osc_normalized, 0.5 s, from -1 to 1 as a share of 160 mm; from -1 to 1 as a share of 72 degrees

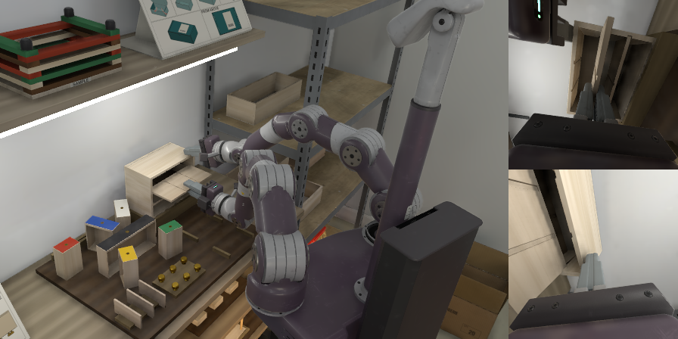R 737 4 230, 88 35 -32, 29 12 95, 0. L 642 60 163, 96 28 2, 2 1 -100, 9. Base. Camera -515 760 1042, 66 -55 -51, -60 -80 8

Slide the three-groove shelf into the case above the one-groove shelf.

[0.000, 0.000, 0.000, 0.000, 0.000, 0.000, 0.99, 0.316, 0.116, 0.005, 0.000, 0.000, 0.000, 0.99, 0.000, 0.000, 0.000]
